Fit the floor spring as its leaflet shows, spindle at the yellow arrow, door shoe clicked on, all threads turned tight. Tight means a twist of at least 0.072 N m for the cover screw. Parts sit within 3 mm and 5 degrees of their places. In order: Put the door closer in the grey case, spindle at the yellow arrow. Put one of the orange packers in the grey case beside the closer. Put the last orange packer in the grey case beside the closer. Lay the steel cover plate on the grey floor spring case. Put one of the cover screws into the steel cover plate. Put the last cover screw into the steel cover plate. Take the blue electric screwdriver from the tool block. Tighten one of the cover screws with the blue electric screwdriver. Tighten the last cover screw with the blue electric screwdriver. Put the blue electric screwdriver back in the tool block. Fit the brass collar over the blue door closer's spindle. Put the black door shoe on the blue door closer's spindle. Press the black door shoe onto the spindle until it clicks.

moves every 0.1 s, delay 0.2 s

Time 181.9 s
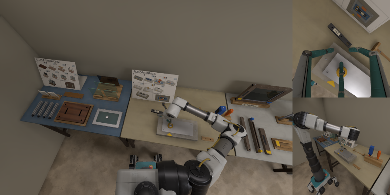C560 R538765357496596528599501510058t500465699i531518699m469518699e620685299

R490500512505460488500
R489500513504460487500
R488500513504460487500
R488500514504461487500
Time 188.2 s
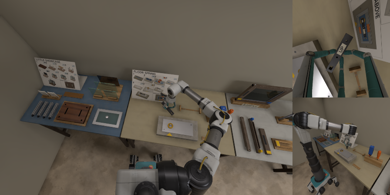C560 R550772382500600500587500550023t500474700i513507698m489508698e605682315

R525485483500540500500
R523485481500539500500
R522485479499539500500
R521486478499540500500
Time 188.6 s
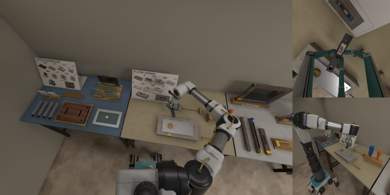C560 R560767376500600500600500501023t500474700i513507698m489508698e615680307

R520487476499540499500
R519488475500540499500
R517488473500540499500
R515489471500540500500e520490474
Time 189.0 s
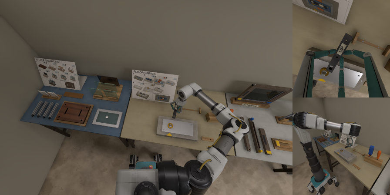C560 R566763370500600500592500462023t500474700i513507698m489508698e620678302

R513490469500539500500
R510491467500539500500
R507493464500540500500
R504495461499540500500
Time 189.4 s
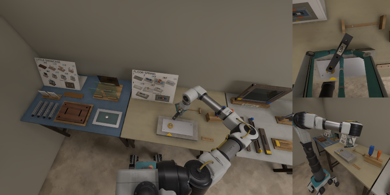C560 R571760361500600500566500425023t500474700i513507698m489508698e626675293

R499498459499540500500
R493500458499539500500
R486504458500537500500
R482506461500534500500
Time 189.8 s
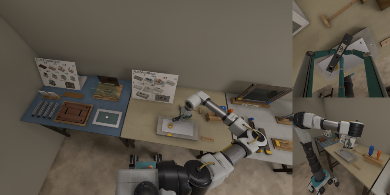C560 R572760347500600500521500402023t500474700i513507698m489508698e632673283

R480507469500526500500
R483506477499519500500
R488504487
R493502493500505500500
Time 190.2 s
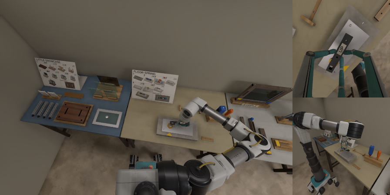C560 R566762336500600500488500401023t500474700i513507698m489508698e633674280

hold
Rt500515496
R499498499
hold
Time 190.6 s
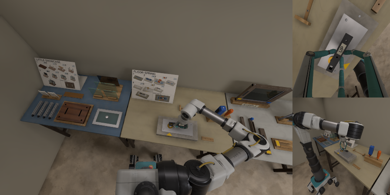C560 R565763335500600500483500401023t500474699i513507698m489508698e633674280

hold
R499500499501501500500
R498502498
R498505497502502500500
R498506497502502500500
R498505497
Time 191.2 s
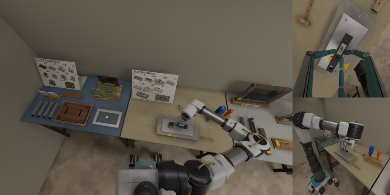C560 R565764334500600501483501402023t500474699i513507698m489508698e633674280

R498503498501502500500
hold
hold
hold
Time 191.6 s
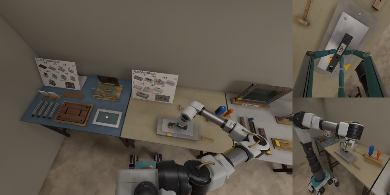C560 R565766334500600502481502402023t500474699i513507698m489508698e633675279

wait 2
R498499499501500500500
R498501498502500500500
R498503498
R499505498
R499507499
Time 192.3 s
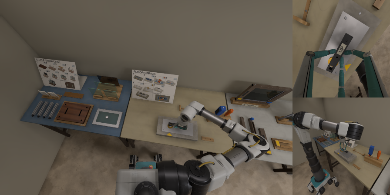C560 R564766334500600503480503402023t500474699i513507698m489508698e633675279

R499508499
R499508499
R499506499
hold
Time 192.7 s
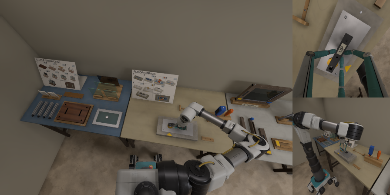C560 R564769334500600504480504402023t500474699i513507698m489508698e633676279

R499501499
hold
hold
hold
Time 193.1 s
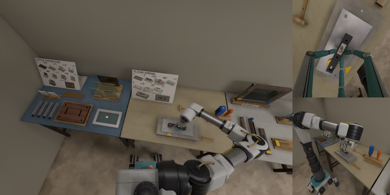C560 R564771334500600504480504402023t500474699i513507698m489508698e633676279

Rt500511497i500495499m502493498
Rt500504499i500498500m501497500
Rt500499500i501500500m499500500
Rt500499500i502501500m499500500
Rt500499500m498501500
Rt500498500i503501500m497501500
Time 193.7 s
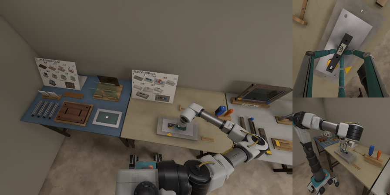C560 R564771334500600504480504402026t500472700i513508698m489509699e633676279

Rt500495500i507503501m492503500
Rt500495500i509505501m488505500
Rt500499500
Rt500502500i504503501m494503501
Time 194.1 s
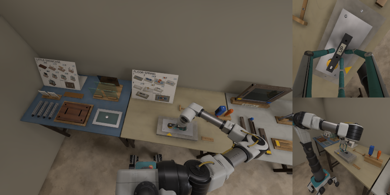C560 R564771334500600504480504402037t500468700i519511698m483511699e633676279

Rt500504500i502502501
hold
hold
Ri501500500
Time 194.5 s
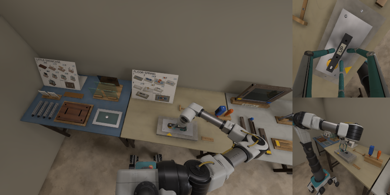C560 R564771334500600504480504402046t500470700i525515700m475515700e633676279

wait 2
R499493499499499500500
R499487500498498500500
R499483501497498500500
R499484501497498500500
R498488500
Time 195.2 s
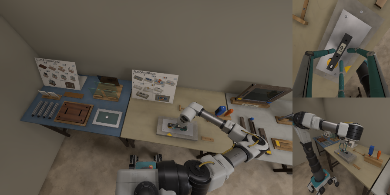C560 R565768334500600502482502402046t500470700i526515700m475515700e633676280

hold
hold
R499498499
hold
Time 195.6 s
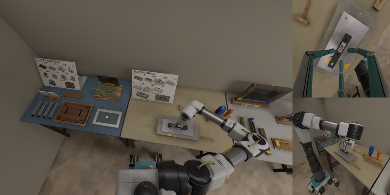C560 R564765334500600501483500402046t500470700i526515700m475515700e633675280

hold
R493499501t500506500i495497500m505497500e498498505
R487499503t500512500i490494500m510494500
R480499504t500513500i489494500m511493500
R478500505t500507500i494497500m506496500
R476500505t500505498i494496498m506496498
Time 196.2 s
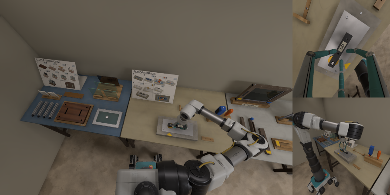C560 R563765335499600501483500402034t500477700i521512700m480512700e632675282

R476499505t500503500i498499500m502499500
R476499505t500502500i498499500m502499500
R478500505t500505499i494497498m506496498
R483503504t500501500i499500500m501500500
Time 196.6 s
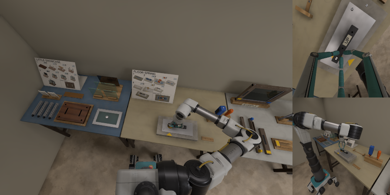C560 R556765337500600500483500402014t500487699i512507699m488507699e629678288

R488505502t500504499i496497499m504497499
R494506500t500498501i502501501m498501501
R497507499m498501501
R499507499i502501501
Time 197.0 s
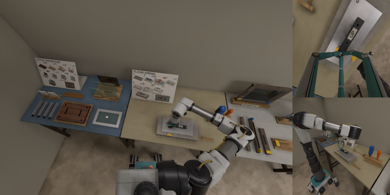C560 R550766338500600500483500402008t500490699i509506698m491505698e625681293

R499508499
R499509499t500498501
R499511499
Rt500497502i502501502m498501502
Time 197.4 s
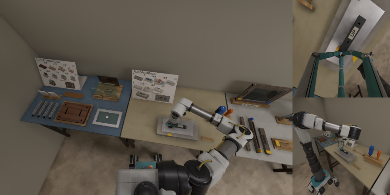C560 R550768339500600501483501402009t500489699i510506698m491506698e625682294

Rm497501502
Rt500496502
hold
Rt500495502i503500503
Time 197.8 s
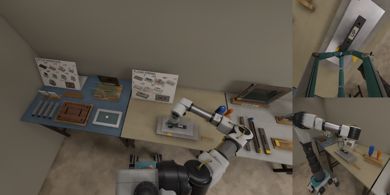C560 R550768340500600501483501402009t500490699i510506698m491506699e625682294

Rm496501503
R499504499t500487502i509504503m490505503
R499492499t500480501i516508502m483509502
R500477499503500500500t500472501i523513502m475514502
R500460496509500500500t500484499i528516500m472516500
R499447494515500499500t500490499i515509499m486508499
